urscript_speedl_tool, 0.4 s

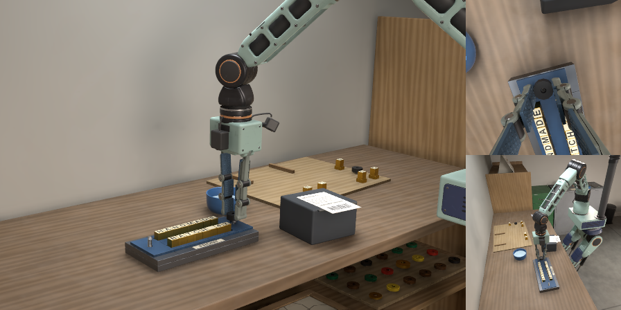R 11 433 1266, 0 100 0, 65 0 -76, 28. Base. Camera 1298, 1 25 97, 100 -2 0

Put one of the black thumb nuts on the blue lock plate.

speedl(in_tool([-0.001, 0.006, 0.005, -0.02, -0.01, 0.01]), a=5)
rq_move(185)
set_base([0.000, 0.000, 0.000])
